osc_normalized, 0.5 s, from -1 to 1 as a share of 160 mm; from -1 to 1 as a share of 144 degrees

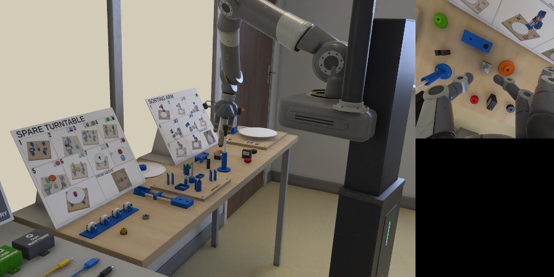R 592 -148 890, 8 8 -99, 60 -80 -1, 43, tips 0 -37 176, 30 121 161, 0 29 178, -30 121 160. Base. Camera -430 1189 1356, 61 -75 -27, -77 -64 3

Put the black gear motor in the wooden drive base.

[0.019, -0.009, -0.173, 0.002, -0.007, -0.127, 0.48, 0.000, 0.047, 0.006, 0.000, -0.004, 0.008, 0.000, 0.031, 0.006, 0.000, -0.004, 0.007, 0.000, 0.000, 0.000]
